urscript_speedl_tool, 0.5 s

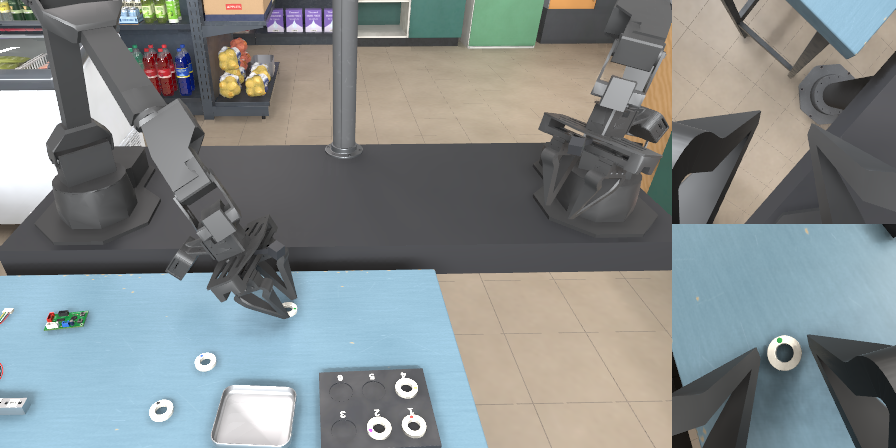R -72 474 521, 50 86 -10, -19 0 -98, 38. L 308 348 579, -23 97 -11, -46 0 89, 38. Camera 488, 0 55 84, 100 0 0

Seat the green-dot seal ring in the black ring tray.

speedl(in_tool([-0.001, 0.000, 0.001, -0.01, 0.00, 0.01]), a=5) # right
rq_move(172) # right
speedl(in_tool([0.000, 0.000, 0.000, 0.00, 0.00, 0.00]), a=5) # left
rq_move(110) # left
